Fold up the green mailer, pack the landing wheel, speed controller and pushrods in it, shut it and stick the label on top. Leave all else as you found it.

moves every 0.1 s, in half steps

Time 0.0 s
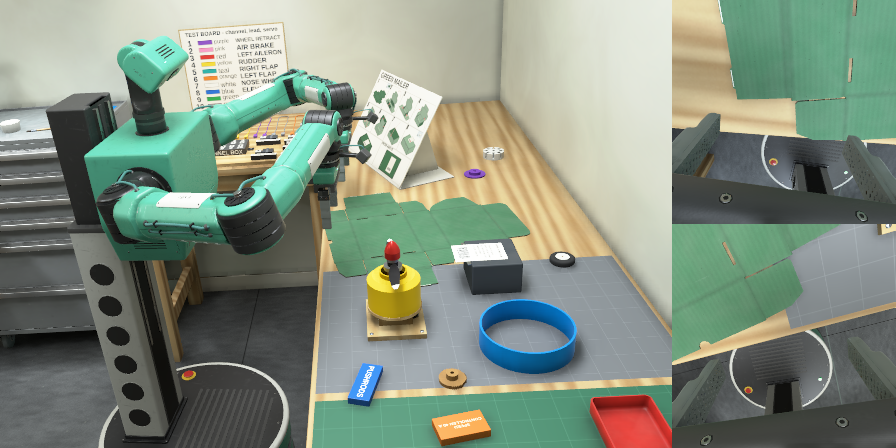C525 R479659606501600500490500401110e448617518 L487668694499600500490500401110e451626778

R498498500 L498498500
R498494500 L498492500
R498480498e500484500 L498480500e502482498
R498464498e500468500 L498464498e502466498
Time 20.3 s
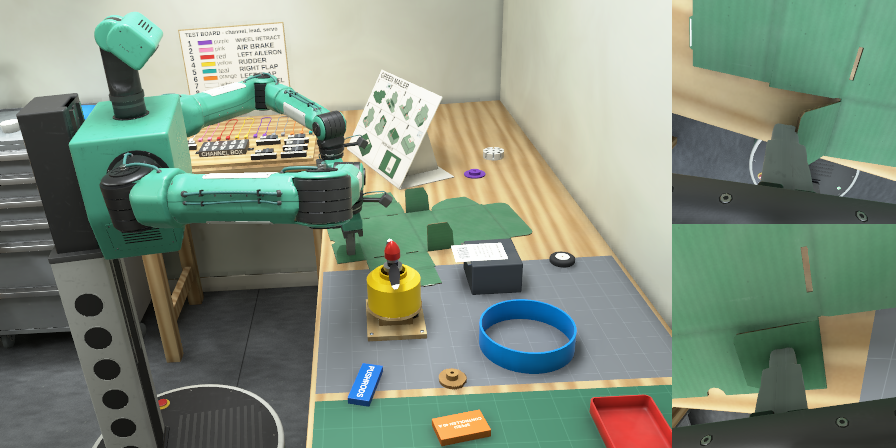C525 R489693623498599513515514402000e480612526 L481684683500600500515500401000e428622759

L509500436488502499500e530506476
L509510436486500497500e528510476
L507524438486500497500e526520476
L506536448486500499500
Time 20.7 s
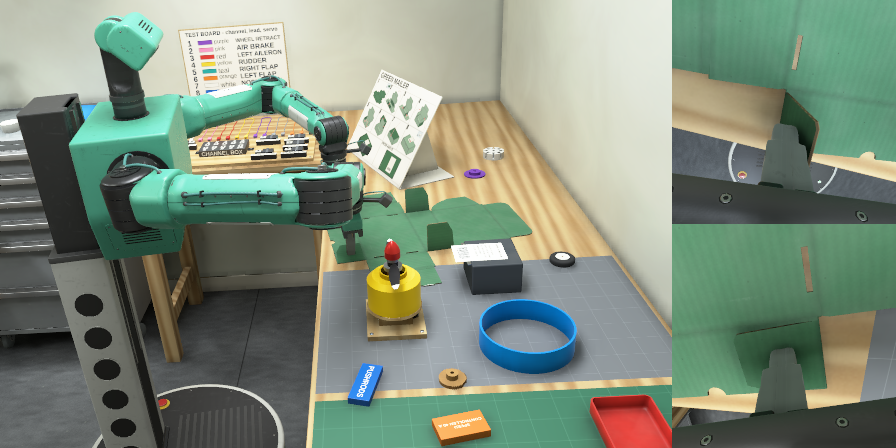C525 R489693623498599514515514402000e480612526 L483686669502600491514491401000e435624754

L507542462490500499500
L504532478
L501520490498500498500
L500514496
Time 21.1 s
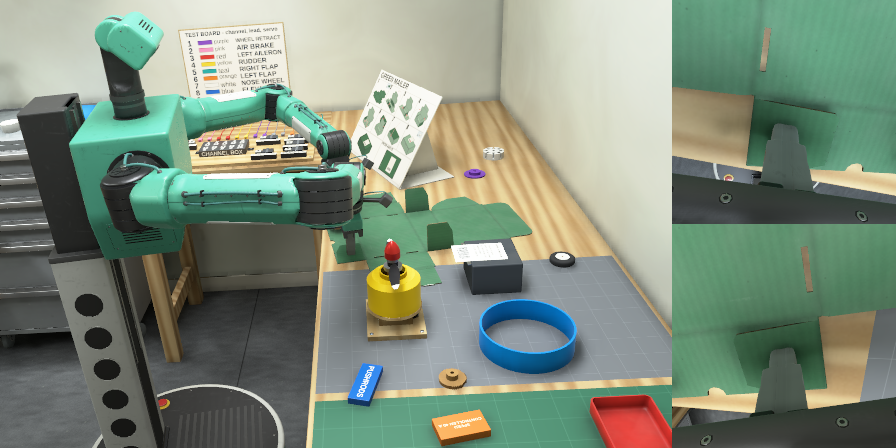C525 R489693623498599514515514402000e480612526 L484694663502599487514486402000e437629751

L498510498
L498510498
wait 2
R498506498 L498506498
R498484496 L498482502
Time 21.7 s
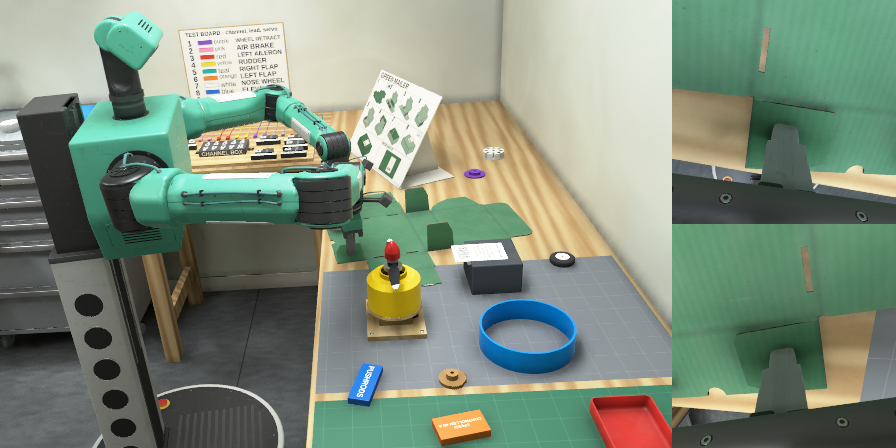C525 R489693623498599514515514402000e480612526 L484694663503599486514486402000e437630751

R501456490 L498454506
R501430480494500500500e493456491 L495430516506500500500
R498422474488500497500e492446497 L494428522510502501526
R492436479486500497500e494454502 L514454507508514497500
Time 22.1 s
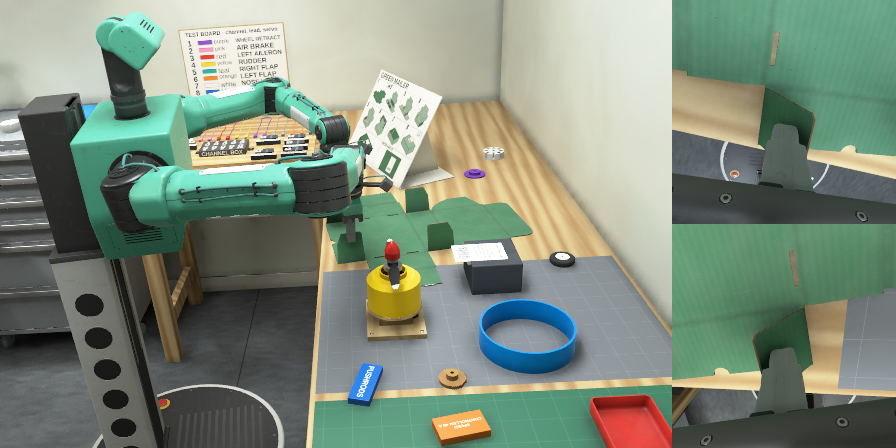C525 R490680619499600509515509402000e479603524 L484682666502599490514490401005e436623753

R487458485488500499500e497468510 L535484489504526494540
R481472487490500499500 L544500481502530494527
R471480486492500499500 L544500479503532492533
R463488487494500500500 L542498479503532490500
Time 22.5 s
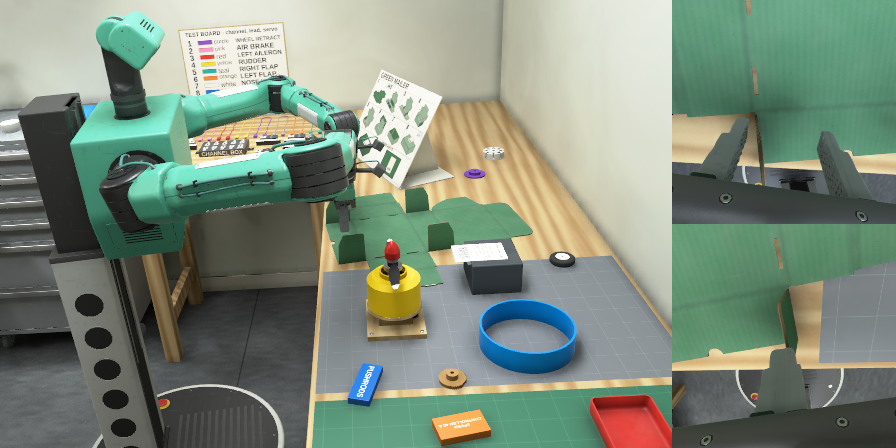C525 R486673616499600501515501401000e477597524 L493680663505600492491492401073e441622747

R461496487 L542498477503532490531
R463506487 L542500479503532490500e524496472
R467514490 L544500479503532492500e522496474
R473522492 L544498479503532492500e522500472
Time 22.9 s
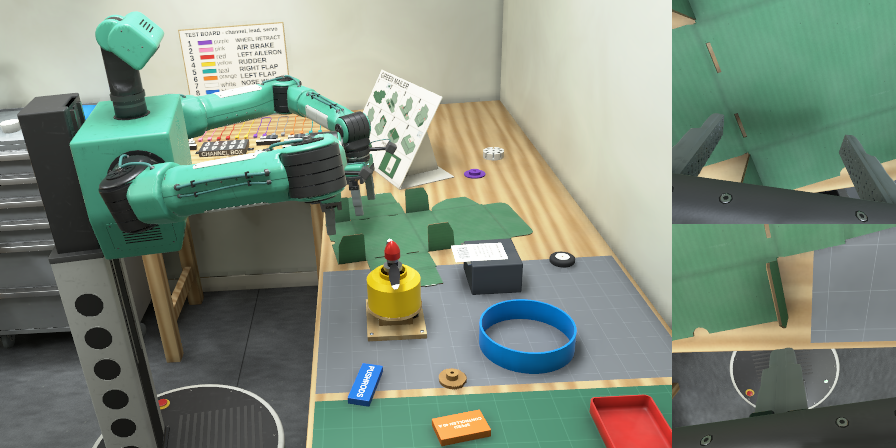C525 R478674613500600500515500401000e477597523 L502680659509599492466495406104e446621741

R480530495 L542500479501532492500e520500473
R492536497 L542506479501530490500e520508471
R498538500 L540520481503528490500e518516473
R500538500 L529550486502522494500e514526477
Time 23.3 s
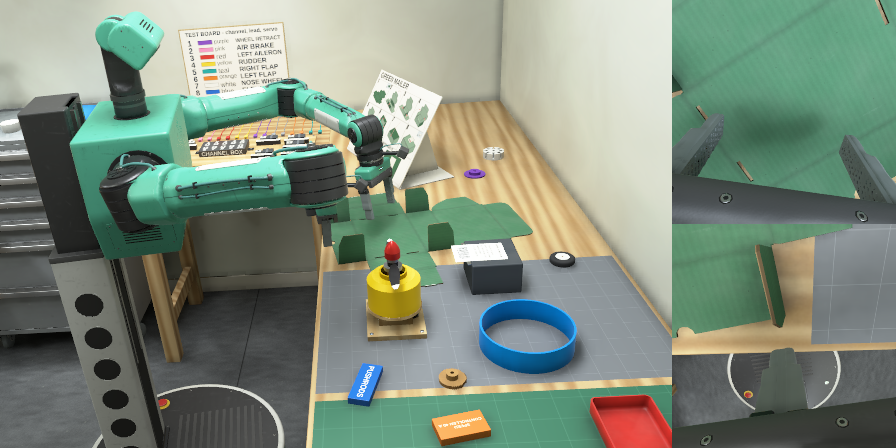C525 R476682613499600500515500401000e478601523 L512683654513599490445499416104e451622735

R500538500 L515572491500512496500e507538484
R502536500 L504558496
R500534500 L498530500
R500520500 L496518500500500500500
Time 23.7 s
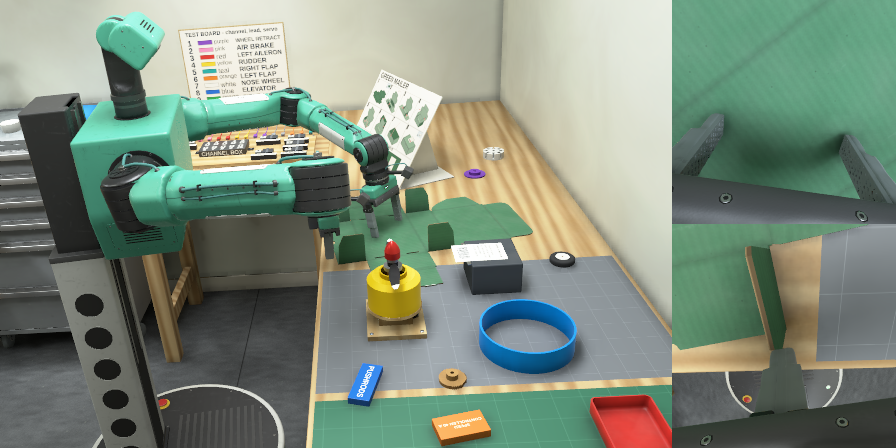C525 R477691613499600500515500401000e479606524 L514695653514598490441500420104e451628733

L498516500
L498518500
hold
hold
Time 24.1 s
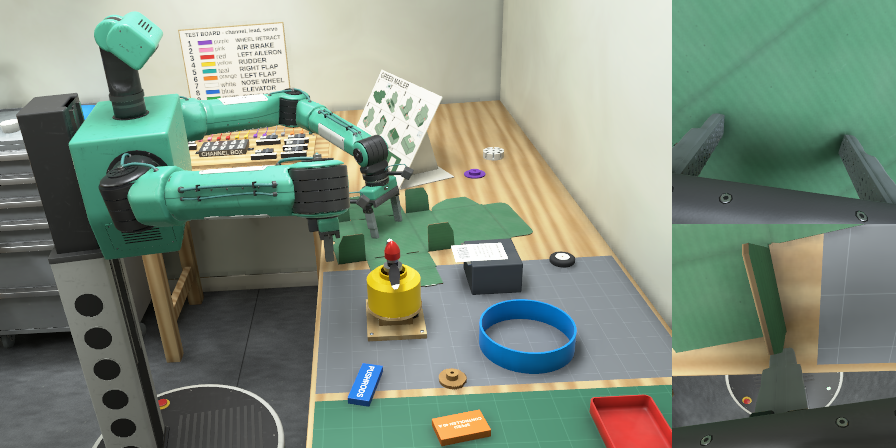C525 R476691613499600500515500401000e479606525 L514695653514598489440499420103e451629733

hold
hold
R502500500
hold
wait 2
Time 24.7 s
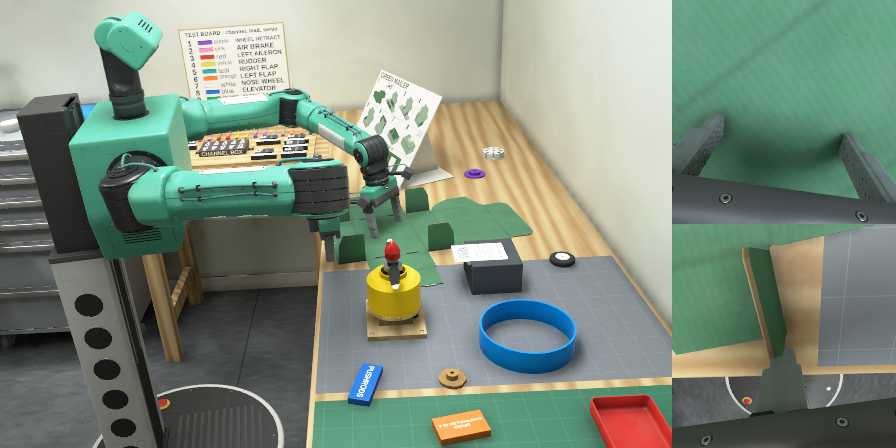C525 R477692613499600500515500401000e479606525 L514695653514598489440499420103e452629733

R504498496498498498500
R508498495
R514490497
R520478499
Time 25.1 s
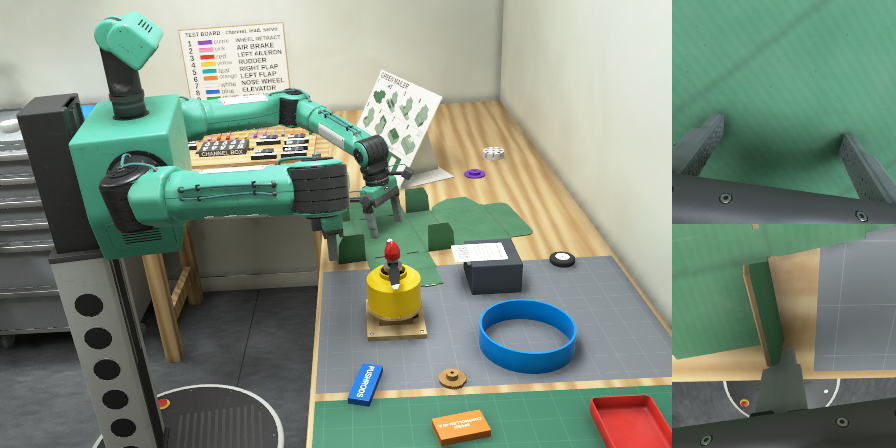C525 R479690612500600499516499401000e479606524 L514695653514598489440499420103e452629733

R524460504
R528444506e496470502
R542442507e496470504
R552452508e498480504
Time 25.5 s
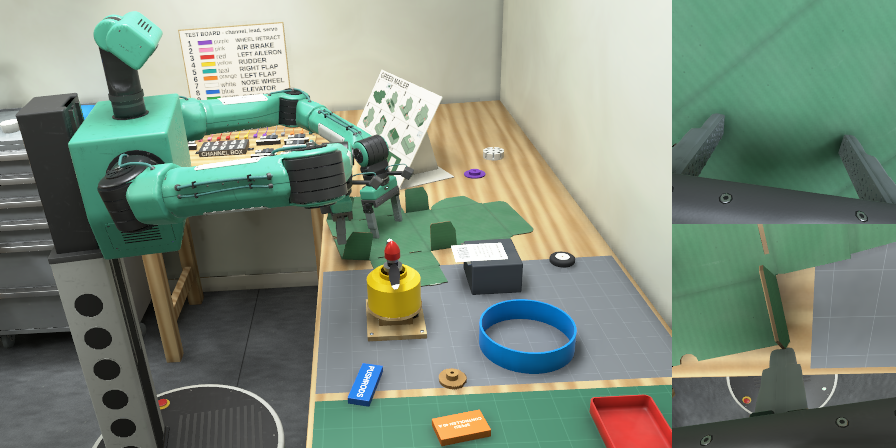C525 R486679613500600499516499401000e478600524 L514695653514598489441499419104e452629733

R559466510e501490510
R563478511e503494512
R566492509
R562504509
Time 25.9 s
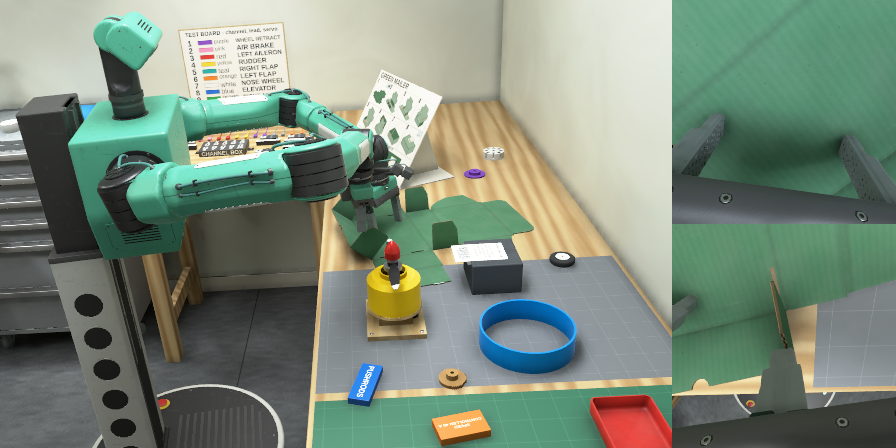C525 R499674615500600499515499401000e478598527 L515695653514598489441499419103e452629733

R554516506
R544524505
R528524502
R518518501
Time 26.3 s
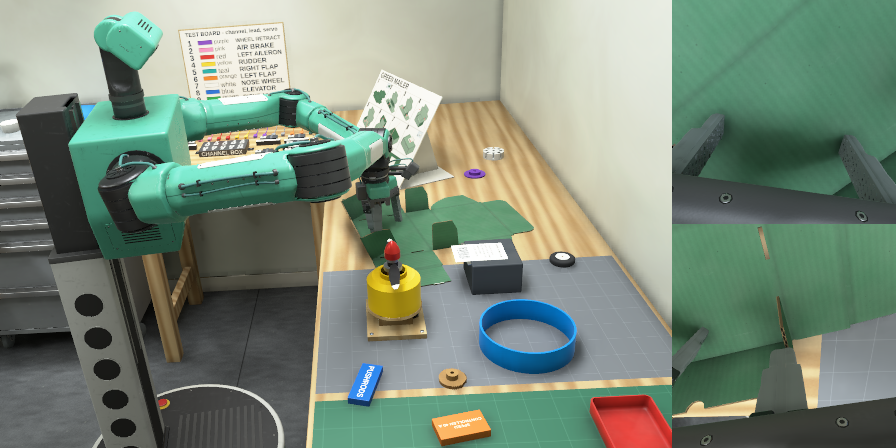C525 R507675617501600499515499401000e480600530 L515695653514598489441499419103e452629733

R538490505
R565464511
R587464516
R597484519e512504557
